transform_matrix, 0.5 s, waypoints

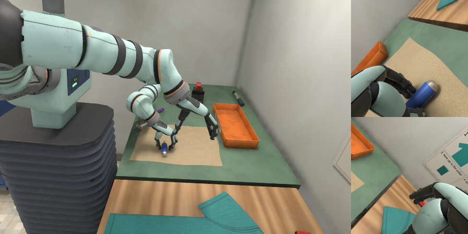R 505 -244 1037, 0 0 -100, 100 0 0, 81, tips 13 -10 103, 18 89 104, 3 90 105. L 421 -51 837, 1 0 -100, -100 -8 -1, 28, tips 13 -19 105, 18 -59 106, 3 -60 106. Base. Camera 455 -740 1357, 0 87 -49, 100 4 6
right matrix: 0.001 1.000 -0.001 0.505 1.000 -0.001 0.001 -0.244 0.001 -0.001 -1.000 1.037; gripper: 0.081; thumb: 0.013 -0.010 0.103; index: 0.018 0.089 0.104; middle: 0.003 0.090 0.105
left matrix: 0.077 -0.997 0.008 0.421 -0.997 -0.077 0.001 -0.051 -0.001 -0.008 -1.000 0.837; gripper: 0.028; thumb: 0.013 -0.019 0.105; index: 0.018 -0.059 0.106; middle: 0.003 -0.060 0.106
base: 0.000 0.000 0.000

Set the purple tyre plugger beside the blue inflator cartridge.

right matrix: 0.001 1.000 -0.001 0.505 1.000 -0.001 0.000 -0.244 0.000 -0.001 -1.000 1.037
left matrix: 0.059 -0.998 0.007 0.418 -0.998 -0.059 0.002 -0.042 -0.002 -0.007 -1.000 0.868
